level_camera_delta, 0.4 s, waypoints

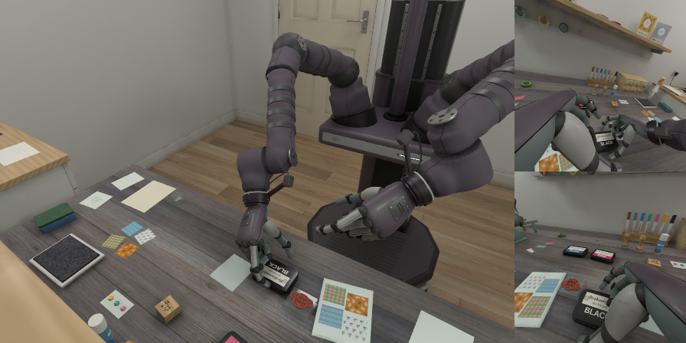R 22 580 491, 44 84 -32, -58 0 -81, 57, tips 15 -9 139, 15 92 141, 7 35 80, -9 32 70, -22 32 63. L 132 429 492, -65 60 46, 58 0 82, 54, tips 15 7 140, 15 -91 141, 7 -35 80, -9 -32 70, -22 -32 63. Camera 612, -2 54 84, 100 4 0

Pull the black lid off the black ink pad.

R500523501500500500501t500500500i500500500m500500500r500500500l500500500 L500500500500500500499t500500500i500500500m500500500r500500500l500500500
